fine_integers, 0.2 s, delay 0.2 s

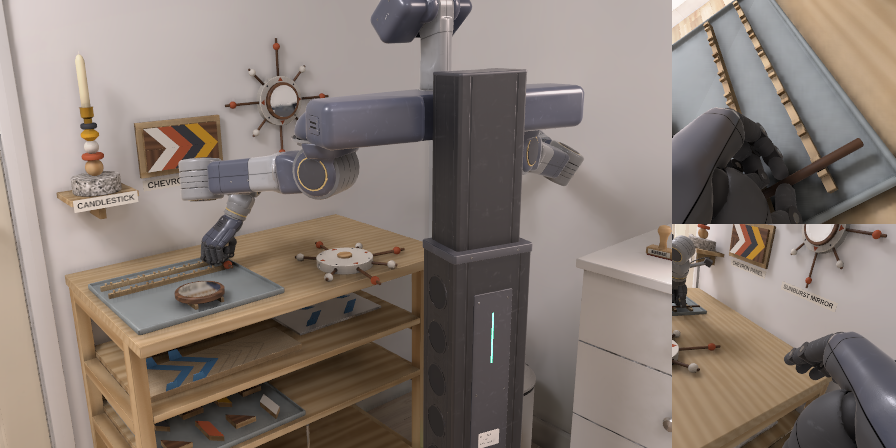R 545 -375 183, -7 59 -80, 64 64 42, 96, tips 15 -12 123, 21 106 124, 4 106 125, -13 107 122, -28 104 102. L 568 336 14, 18 -12 -98, 25 -95 16, 0, tips 18 -37 107, 19 -57 108, 7 -44 74, -10 -40 66, -22 -39 60. Base. Camera -1068 642 580, 90 -35 -27, -37 -93 -3
54507,-37462,18290,-9065,-25932,-8156,9600,1495,-1203,12307,2111,10565,12424,396,10634,12532,-1253,10670,12162,-2815,10437,10222,56818,33617,1413,29632,3995,2452,0,1751,-3683,10668,1880,-5678,10817,665,-4375,7444,-965,-4016,6564,-2171,-3906,5960,0,0,0

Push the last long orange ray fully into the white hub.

54478,-37493,18292,-9065,-25935,-8153,9600,1492,-1200,12307,2112,10562,12425,393,10631,12533,-1256,10666,12164,-2816,10434,10224,56851,33637,1179,29641,4003,2470,0,1837,-3945,10390,1987,-5203,10550,665,-4376,7246,-965,-4016,6364,-2071,-3906,5760,1,-2,0
